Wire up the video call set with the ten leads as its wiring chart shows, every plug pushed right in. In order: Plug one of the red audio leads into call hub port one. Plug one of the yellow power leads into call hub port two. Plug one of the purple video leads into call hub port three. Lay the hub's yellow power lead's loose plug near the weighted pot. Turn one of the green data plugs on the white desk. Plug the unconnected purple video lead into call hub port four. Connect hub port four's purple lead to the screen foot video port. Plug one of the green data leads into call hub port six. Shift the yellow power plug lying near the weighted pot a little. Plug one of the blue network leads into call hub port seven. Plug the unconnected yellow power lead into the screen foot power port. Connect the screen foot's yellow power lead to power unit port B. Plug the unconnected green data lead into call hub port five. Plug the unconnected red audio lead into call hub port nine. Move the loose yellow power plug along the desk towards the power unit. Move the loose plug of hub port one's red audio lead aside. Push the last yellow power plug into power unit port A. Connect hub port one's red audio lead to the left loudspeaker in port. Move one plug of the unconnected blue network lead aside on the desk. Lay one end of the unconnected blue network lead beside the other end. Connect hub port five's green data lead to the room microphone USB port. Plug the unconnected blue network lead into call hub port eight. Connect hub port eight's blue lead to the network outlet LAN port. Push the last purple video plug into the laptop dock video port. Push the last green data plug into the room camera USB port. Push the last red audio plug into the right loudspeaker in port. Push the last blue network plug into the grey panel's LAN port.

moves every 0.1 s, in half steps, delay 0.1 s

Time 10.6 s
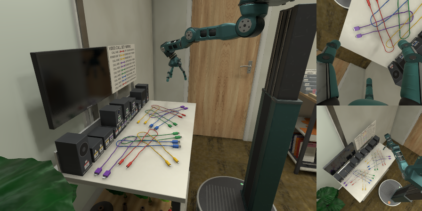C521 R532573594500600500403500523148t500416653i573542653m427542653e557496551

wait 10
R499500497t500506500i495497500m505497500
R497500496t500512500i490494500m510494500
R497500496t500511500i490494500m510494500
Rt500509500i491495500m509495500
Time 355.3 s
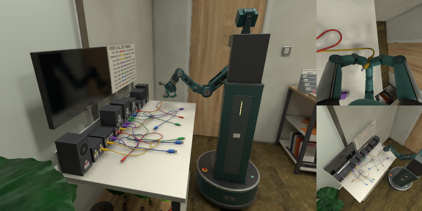C521 R521617610489586550576474560009t500486636i509505635m487507636e595600592

Rm511489489 B460500500
Rm511489489 B453500500
Rm511489489 B448500500
Ri500499501m511489489 B443500500
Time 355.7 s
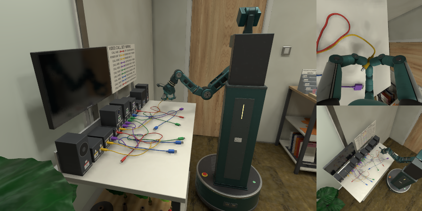C521 R517617594490586551576474560009t500486636i509505635m487507636e591600576

Rm511489489 B438500500
Rm511489489 B435500500
Rm510489488 B432500500
Ri500499500m510489488 B431500500
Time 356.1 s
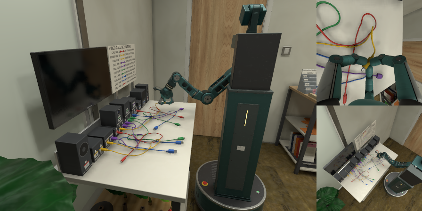C521 R511617567490586551576474560009t500486636i509505635m487507636e585600550

Rm510489488 B430500500
Ri500499500m511488489 B431500500
Rm511488489 B432500500
Rm510488489 B435500500
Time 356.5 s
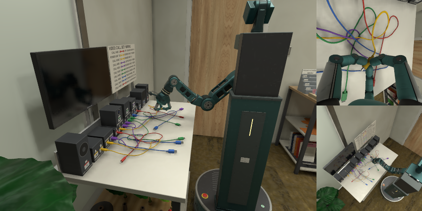C521 R504617537490586551576474559010t500486636i509505635m487507636e577600520

Rm510488489 B438500500
Rm510488489 B442500500
Rt500510491i500499501m510488489 B448500500
Rm510488489 B453500500
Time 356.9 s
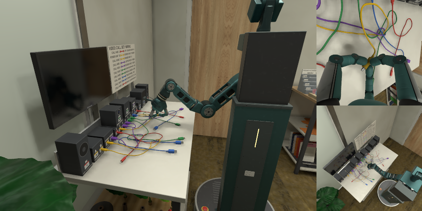C521 R497617510490585551576474559010t500486636i509505635m487507636e571600493

Rm510488489 B460500500
Rm510488489 B467500500
Rm510488489 B476500500
Rm510488489 B484500500
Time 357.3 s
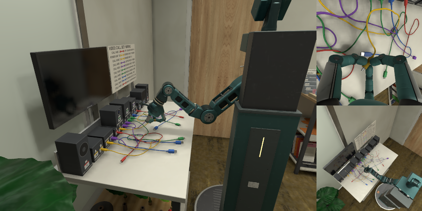C521 R493617493490585551576474559010t500486635i509505635m487507636e567600476

Rm510488489 B492500500
Rm510488489
Rm510488489
Rm510488489
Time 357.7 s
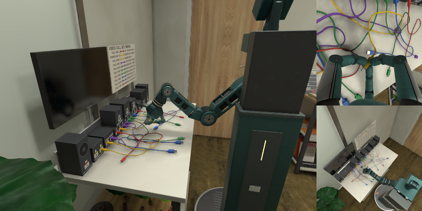C521 R492617488490585551576474559010t500486635i509505635m487507636e566600471

Rm510488489
Rm510488489
Rm510488489
Rm510488489
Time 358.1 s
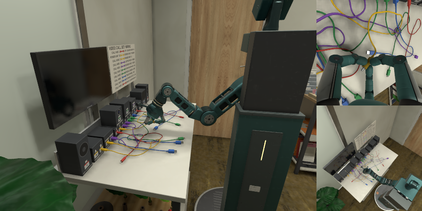C521 R492617489490586551576474559010t500486635i509505635m487507636e566600471

Rm510488489
Rm510488489
Rm510488489
Rm510488489 B497500500
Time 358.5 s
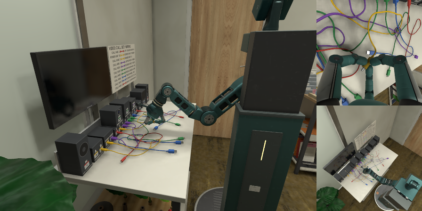C521 R492617489490586551576474560010t500486635i509505635m487507636e566600471

Rm510488489 B490500500
Rm510488489 B479500500
Rm510488489 B469500500
Rm510488489 B460500500
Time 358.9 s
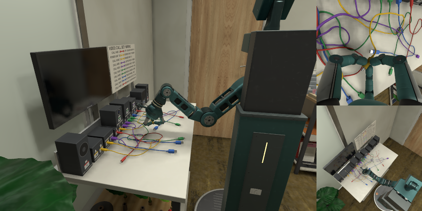C521 R491617483489586550576474560010t500486635i509505635m487507636e565600467

Rm510488489 B452500501
Ri500499500m510488489 B445500501
Ri500499500m510488489 B439500500
Rm510488490 B436500500
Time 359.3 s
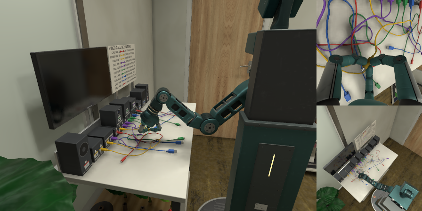C521 R486617461489586550576474560010t500486635i509505635m487507636e560600447

Ri500499501m510488490 B434500500
Ri500499501m510488490 B433500501
Ri500499501m510488490 B435500501
Rm510488490 B438500500
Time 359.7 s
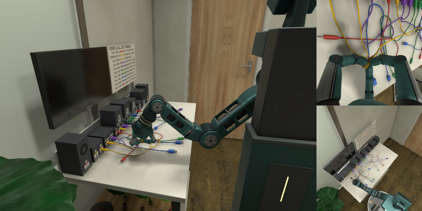C521 R479617432489586551576474560010t500486635i509505635m487507636e554600419

Rm510488490 B442500500
Rm510488490 B448500500
Rm510488490 B456500501
Rm510488490 B465500500
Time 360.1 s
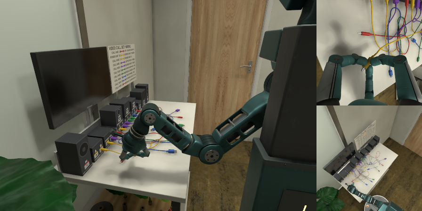C521 R473617408490585551576474560010t500486635i509505635m487507636e548600394

Rm510488490 B474500500
Rm510488490 B484500500
Rm510488490
Rm510488490
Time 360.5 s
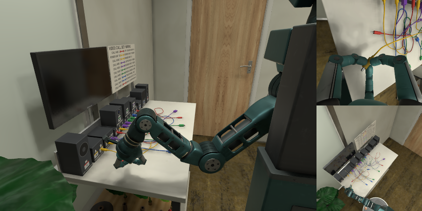C521 R471617398489585551576474560010t500486635i509505635m487507636e545600382

Ri500499500m510488490
Ri500499500m510488490
Ri500499500m510488490
Ri500499501m510488490
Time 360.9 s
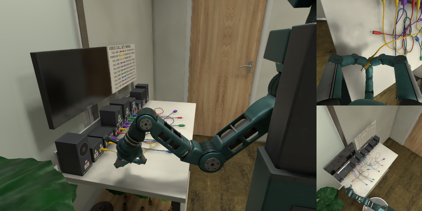C521 R471617399489586551576474560010t500486635i509505635m487507636e545600382

Ri500499501m510488490
Ri500499501m510488490
Ri500499501m510488490
Ri500499500m510488490
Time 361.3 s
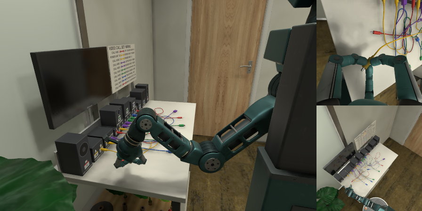C521 R471617399489586551576474560010t500486635i509505635m487507636e545600382

Rt499510492i500499500m510488490
Ri500499500m510488490
Ri500499501m510488490
Ri500499501m510488490
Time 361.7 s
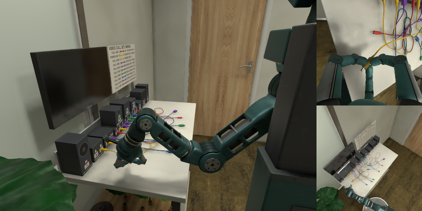C521 R471617399489586551576474560010t500486635i509505635m487507636e545600382

Ri500499501m510488490
Ri500499501m510488490
R502502501500504500500i500499500m510488490
R504506502500512500500i500499500m510488490
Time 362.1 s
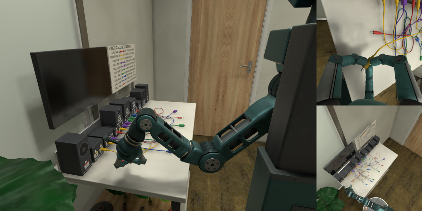C521 R471617399490586551576474559010t500486635i509505635m487507636e545600382

R508514502500524500500i500499500m510488490
R513520505500538500500i500499501m510488490
R517526506500548500500i500499501m510488490
R519528507500554500500i500499501m510488490
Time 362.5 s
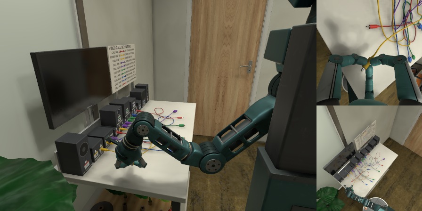C521 R474620400501586552587474541010t500486635i509505635m487507636e545600381

R517530506500552500500i500499500m510488490
R514532507501544503500t499511492i499498500m511488489
R511532505502532501500t499512490i497497498m512487487
R507534504500518500500t499510492i500499500m510488490
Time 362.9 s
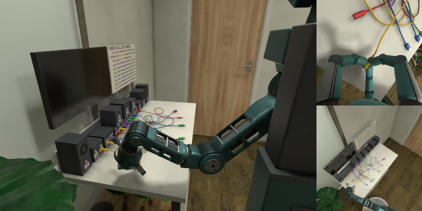C521 R478627402519586548596474507010t500486635i509505635m487507636e544599379

R502528501i500499500m510488490
R502522501i500499501m510488490
R500512500i500499501m510488490
R500504500500500500500i500499501m510488490
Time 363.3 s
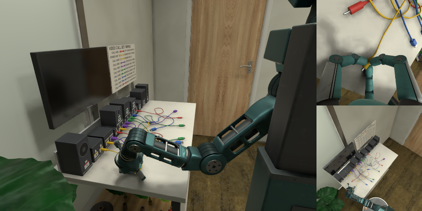C521 R478633402522586547597474502010t500486635i509505635m487507636e545600380

Ri500499501m510488490
Ri500499501m510488490
Ri500499501m510488490
Ri500499501m510488490
Ri500499501m510488490
R501500498i500499501m510488490
Ri500499501m510488490
Ri500499501m510488490
Ri500499501m510488490
Ri500499501m510488490
Rt500508494i500499500m508492492
Rt500503498m503497498
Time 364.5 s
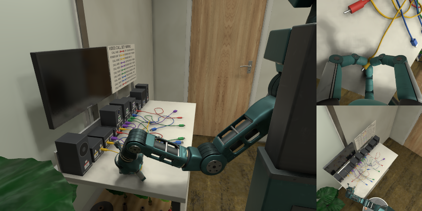C521 R478633402522586547597474502010t500486635i509505635m487507636e545600379

Rt500499500i501500500m499500500
Rt500498500i501501500m499501500
Rt500498500i502501500m498501500
Rt500498500i503502501m498501500
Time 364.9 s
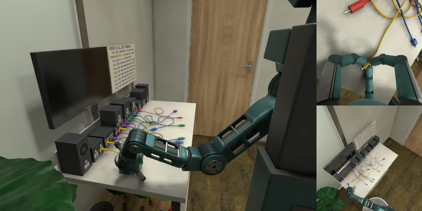C521 R478633402522586547597474502012t500484636i510506635m486508636e545600379

Rt500496500i506503501m496502500
Ri506503501
hold
Rt500499501
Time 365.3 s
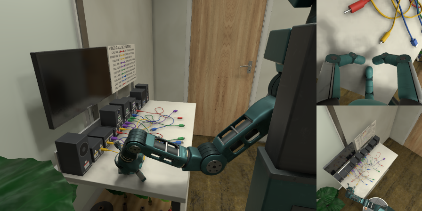C521 R478633402522586547597474502022t500480636i516509636m483510636e545600379

Ri502501501
hold
hold
hold
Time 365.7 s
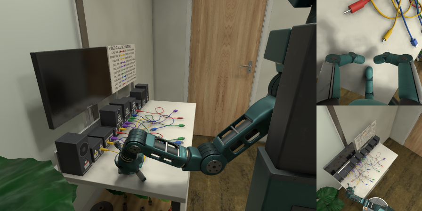C521 R478633402522586547597474502024t500480637i518510636m482510636e545600379

R500498500
R499490497
R497482496
R497470492
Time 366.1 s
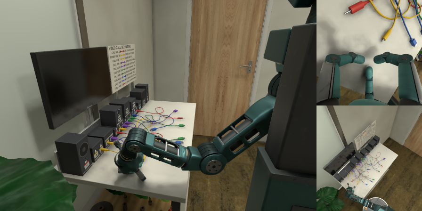C521 R478632401522586547597474502024t500480637i518510636m482510636e545600379

R494462486
R491464482
R493476483
R496486491
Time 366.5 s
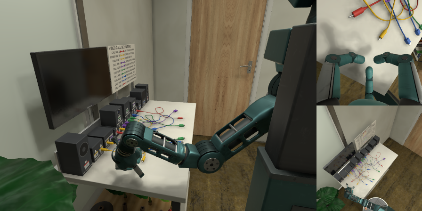C521 R477625398522586547597474502024t500480637i518510636m482510636e542597378

hold
hold
hold
R492500512500494500500t500498500i502501500m498501500
R477498527500484500500
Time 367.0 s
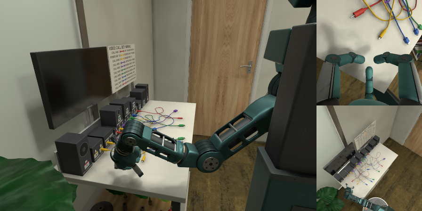C521 R476624398522586547597474502024t500480637i518510636m482510636e541596377

R460498547500472500500
R447500565500462500500
R441506571500458500500
R445512568499460502500
